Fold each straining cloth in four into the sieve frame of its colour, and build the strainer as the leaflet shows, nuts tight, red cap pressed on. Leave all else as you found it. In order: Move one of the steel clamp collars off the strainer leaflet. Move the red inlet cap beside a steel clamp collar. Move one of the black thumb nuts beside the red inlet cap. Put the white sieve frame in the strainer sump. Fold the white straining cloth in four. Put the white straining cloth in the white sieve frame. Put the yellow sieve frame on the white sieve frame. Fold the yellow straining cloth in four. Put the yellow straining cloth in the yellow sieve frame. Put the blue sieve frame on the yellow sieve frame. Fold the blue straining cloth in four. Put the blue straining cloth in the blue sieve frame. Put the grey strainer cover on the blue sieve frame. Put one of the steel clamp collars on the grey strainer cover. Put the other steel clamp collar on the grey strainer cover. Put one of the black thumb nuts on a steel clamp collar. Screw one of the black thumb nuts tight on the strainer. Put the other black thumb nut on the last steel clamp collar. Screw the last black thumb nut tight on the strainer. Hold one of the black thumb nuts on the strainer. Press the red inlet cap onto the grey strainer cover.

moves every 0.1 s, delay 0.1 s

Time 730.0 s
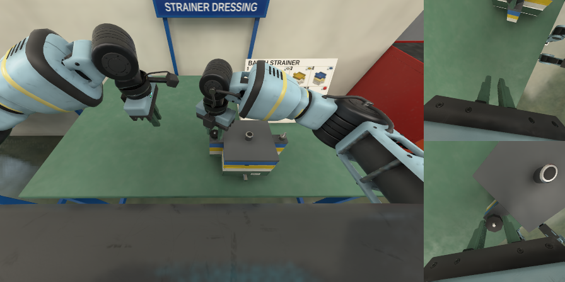C555 R505607330500600502584501445035e577564305 L458589330500599514500514401016e389551291 E500554

R504500499500509499500
R504500499500511499500
R504500500499508499500
hold
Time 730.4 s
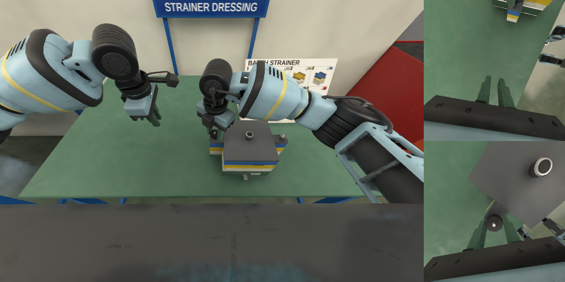C555 R505607330500600501577501436035e577564305 L458589330500599514500514401016e389551291 E500554

hold
hold
hold
hold
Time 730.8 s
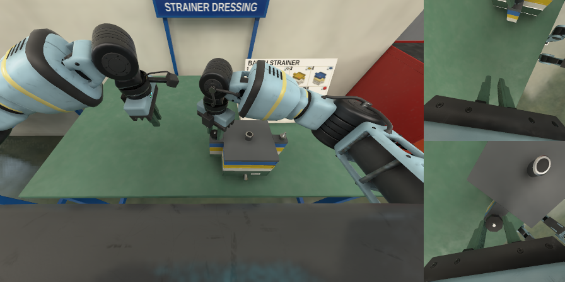C555 R505607330500600501576501435035e577564305 L458589330500599514500514401016e389551291 E500554

hold
hold
hold
hold
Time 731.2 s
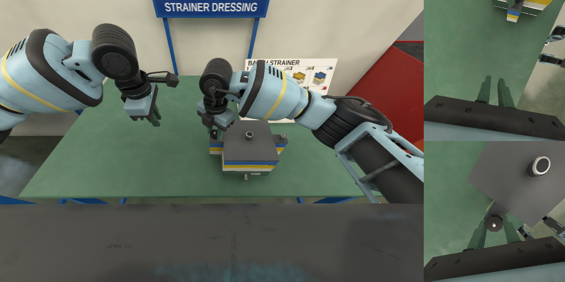C555 R505606330500600501576501435035e577564305 L458589330500599514500514401016e389551291 E500554

hold
hold
hold
hold
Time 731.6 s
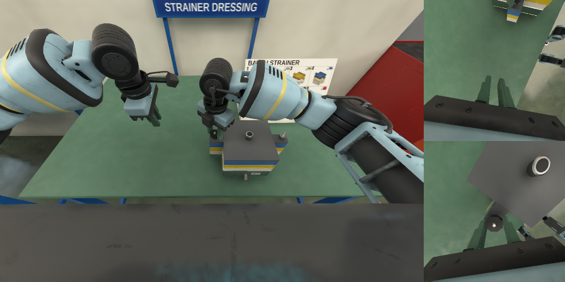C555 R505606330500600501576501435034e577564305 L458589330500599514500514401016e389551291 E500554

hold
hold
R503500499500505499500
R503500499500510500500
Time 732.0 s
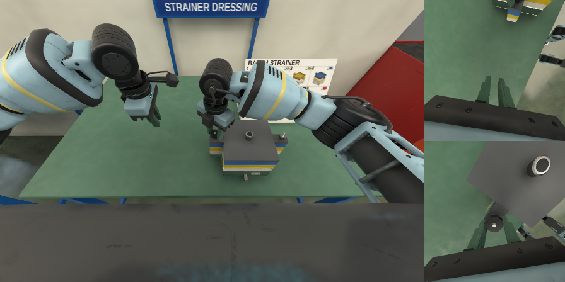C555 R505607330500600501574500433034e577564305 L458589330500599514500514401016e389551291 E500554

R502500499500512500500e502494501
R503500499500512499500e503488502
R503500499500512499500
R503500499500513499500
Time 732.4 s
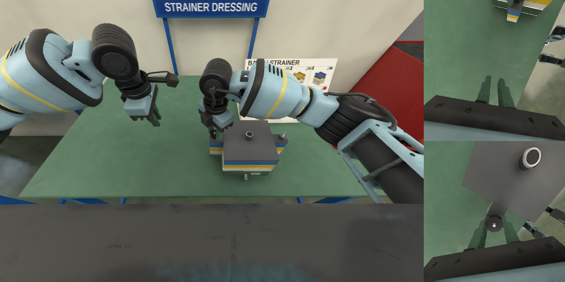C555 R505607330500600501563501423033e577562306 L458589330500599514500514401016e389551291 E500554

R503500498500514499500
R503500498499514499500
R503500498499511500500
R503500498499508500500
